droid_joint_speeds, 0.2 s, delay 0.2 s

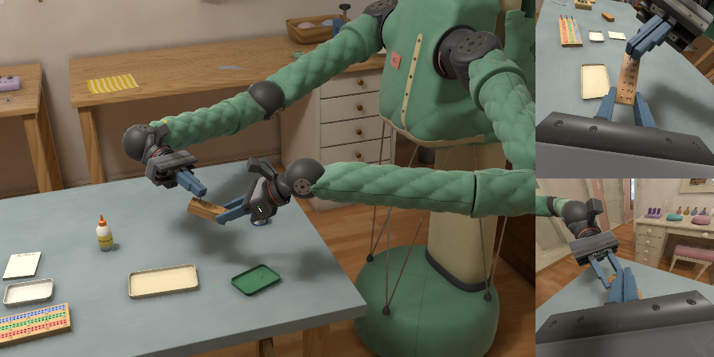R joints 73 -15 -42 34 -72 83 -88, 915 380 191, -40 87 -28, 87 46 17, 1. L joints 59 70 -61 105 -102 31 2, 871 408 135, 75 -47 -48, -53 -85 0, 30. Torso joints 573. Camera 1212 1592 856, -31 -83 -46, -93 37 -4

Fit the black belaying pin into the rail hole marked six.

[0.00, 0.00, 0.00, -0.03, 0.00, 0.00, -0.02, 1.00, 0.00, 0.00, 0.00, 0.00, 0.00, 0.00, 0.00, 0.82, 0.000]
